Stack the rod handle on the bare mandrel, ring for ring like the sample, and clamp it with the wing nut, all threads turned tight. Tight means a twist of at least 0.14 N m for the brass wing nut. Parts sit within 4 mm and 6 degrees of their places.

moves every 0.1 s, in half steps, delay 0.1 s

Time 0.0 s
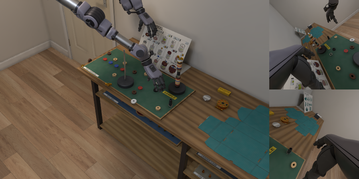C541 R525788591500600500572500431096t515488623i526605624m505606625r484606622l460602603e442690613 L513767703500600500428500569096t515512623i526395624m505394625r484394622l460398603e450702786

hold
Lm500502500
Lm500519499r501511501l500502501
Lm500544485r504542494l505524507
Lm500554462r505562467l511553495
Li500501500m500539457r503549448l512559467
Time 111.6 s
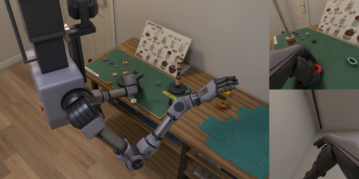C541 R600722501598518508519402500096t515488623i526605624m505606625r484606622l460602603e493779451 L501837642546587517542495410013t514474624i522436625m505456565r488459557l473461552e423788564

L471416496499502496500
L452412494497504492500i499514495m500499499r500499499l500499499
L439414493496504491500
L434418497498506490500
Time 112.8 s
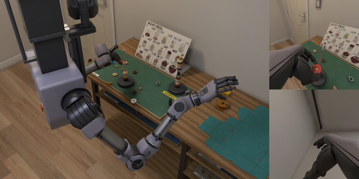C541 R600722501598518509519402500096t515488623i526605624m505606625r484606622l460602603e493779451 L469784647557582506526489404014t514475624i522436625m505455562r488457556l472460550e380781593

L484428547504510512500t504486497
L499444540504508509500
L512464531503506505500
L521482520501504502500
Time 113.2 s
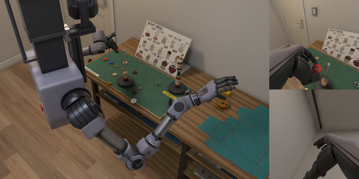C541 R600722501598518509519402499096t515488623i526605624m505606625r484606622l460602603e493779451 L465769657550586505520494402014t515475624i522436625m505455562r488457556l472460550e371760615

L521496510
L514504502
L507504500
hold
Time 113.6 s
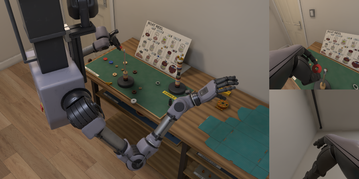C541 R600722501598518508518402500096t515488623i526605624m505606625r484606622l460602603e493779451 L469767659549587504518494402014t515475624i522436625m505455562r488457556l472460550e379765613

hold
hold
L507502500
L516502499
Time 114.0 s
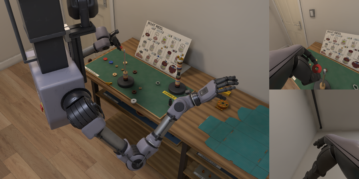C541 R600722501598518508519402500096t515488623i526605624m505606625r484606622l460602603e493779451 L469767659549587504518495402014t515475624i522436625m505455562r488457556l472460550e380766613

L523504498498500501500
L525504497497500502500
L523504498
L519504499
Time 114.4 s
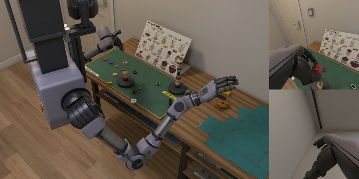C541 R600722501598518508519402500096t515488623i526605624m505606625r484606622l460602603e493779451 L473768659549587503518494402014t515475624i522436625m505455562r488457556l472460550e390772608

L510504500
L503506500
L500506500
L499508498499500498500
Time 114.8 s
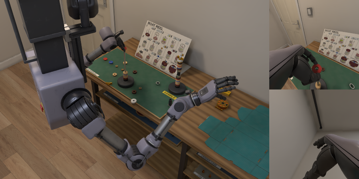C541 R600722501598518508519402500096t515488623i526605624m505606625r484606622l460602603e493779451 L476769659549587503518493402014t515475624i522436625m505455562r488457556l472460550e395774606

L500508500
L500508500
L500510500
L500514500
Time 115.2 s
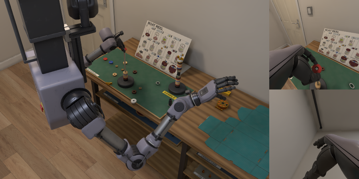C541 R600722501598518508519402500096t515488623i526605624m505606625r484606622l460602603e493779451 L476771659549587502518493402014t515475624i522436625m505455562r488457556l472460550e394774605

L500520500
L500526500
L500538500
L500552500
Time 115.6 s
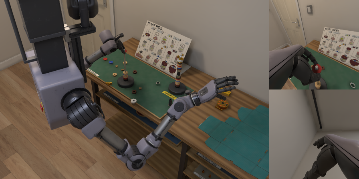C541 R600722501598518508519402500096t515488623i526605624m505606625r484606622l460602603e493779451 L476775659549587502518493402014t515475624i522436625m505455562r488457556l472460550e393776603

L500564500
L500574500t502489498i499508498
L500586500t502492498i499506498
L500594500t502493499i499505499m500501501r500500501l500500501
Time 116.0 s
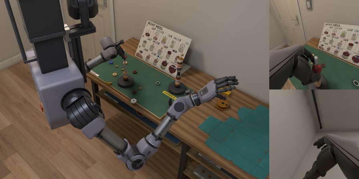C541 R600722501598518508519402500096t515488623i526605624m505606625r484606622l460602603e493779451 L476788659549587502518492402015t515475624i522436625m505455562r488457556l472460550e391780598

L499590498
L500576500m500501502r500500502l500500502
L500562500
L500550500
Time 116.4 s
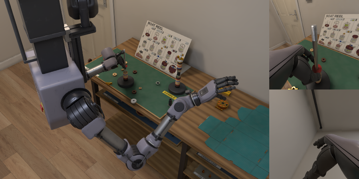C541 R600722501598518508519402500096t515488623i526605624m505606625r484606622l460602603e493779451 L476806659549587502518492402015t516475624i522435626m505456564r488457557l472460552e389784589

L500538500
L498528501
L500516500
L500510500
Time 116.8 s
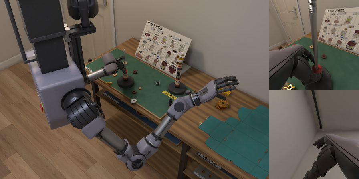C541 R600722501598518508519402500096t515488623i526605624m505606625r484606622l460602603e493779451 L476815659549587502518493402015t516475624i522435626m505456565r488457558l472460552e390786586

L501506502
hold
L500504500t500491498i499507498
Lt500490498i499508498m500500499r500500499l500500499
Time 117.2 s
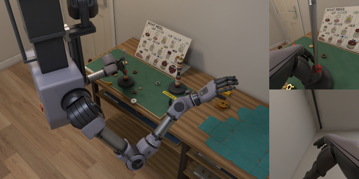C541 R600722501598518508519402500096t515488623i526605624m505606625r484606622l460602603e493779451 L476816659549587502518493402015t516476625i522436626m505456565r488457558l472460552e390786586

Lt501488497i499510497m500499499
Lt501487497i499511496
Lt502486497i499512496m500500499r500500499l500500499
Lt501491498i499508498
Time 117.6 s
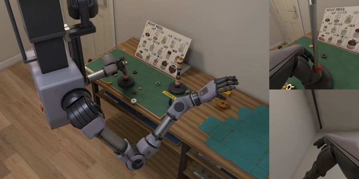C541 R600722501598518508519402500096t515488623i526605624m505606625r484606622l460602603e493779451 L476817659549587502518493402014t515475624i522436625m505455564r488457557l472460552e390786586

Lt500499500i500501500m500501500r500500501l500500501
Lt500501500i500499500m500500501r500500501l500500501
Li500499500
Lt500501500i500499500
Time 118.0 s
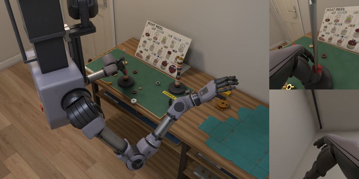C541 R600722501598518508519402500096t515488623i526605624m505606625r484606622l460602603e493779451 L476817659549587502518493402015t515476625i522435626m505456563r488457557l472460552e390786586

Li500499500
Lt500504500i500496500
Li500494500m500501504r500501503l500501503
Lt500502500m500501507r500502506l501502505
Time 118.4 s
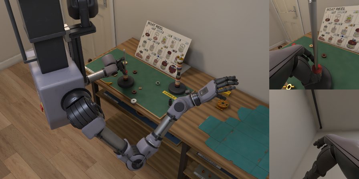C541 R600722501598518508519402500096t515488623i526605624m505606625r484606622l460602603e493779451 L476817659549587502518493402019t515478625i522433626m505455564r488457557l472460552e390786585

Lt500499500m500501507r500502506l501502505
L497498500t500501500i500498500m500500505r500501505l500501504
L487498499t500504500i500495500m500500503
L471496501t500504500m500500502r500500502
